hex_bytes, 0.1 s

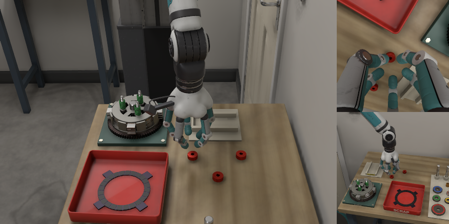R 23 644 764, -1 100 1, 49 0 87, 35, tips 0 -25 147, 24 -8 147, 15 21 147, -15 20 146, -24 -8 147. Base. Camera 1562, -3 59 80, 100 5 0

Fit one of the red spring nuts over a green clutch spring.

7F67FB804800800800C79800800800800800800800800800800800800800800800800800800
